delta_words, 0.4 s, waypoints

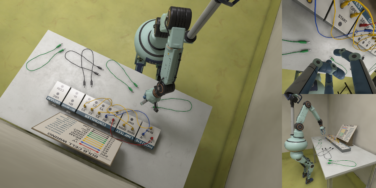R 184 1375 391, -30 95 -6, -87 -25 42, 33, tips 0 28 102, 20 11 147, -19 11 147. Base. Camera 1531, 11 95 30, 99 -11 0

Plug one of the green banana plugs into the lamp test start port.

R right 96 down 95 near 13 tipaway 15 ccw 11 tipleft 15 open 1i501500500m499500501 B500500500
